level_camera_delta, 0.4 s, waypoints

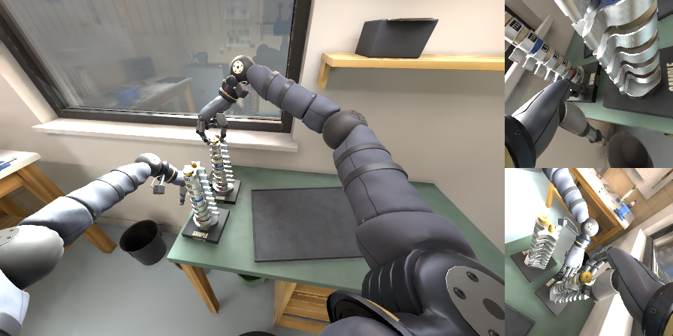R -125 278 499, 0 100 0, -98 0 -18, 27, tips 15 27 125, 24 69 126, 6 69 125, -10 40 63, -21 40 56. L -223 516 452, 2 100 2, -91 2 -42, 96, tips 15 12 123, 21 -104 125, 4 -106 126, -12 -107 122, -28 -104 102. Base. Head -29 39. Camera 551, 0 63 78, 100 0 0

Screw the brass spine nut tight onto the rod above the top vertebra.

R499502501500480500480t501509498i499495499m501494499r500501502l500499503 L499506500498500502500t500500501i500498500m499499500l500499500 B500500500 E500500
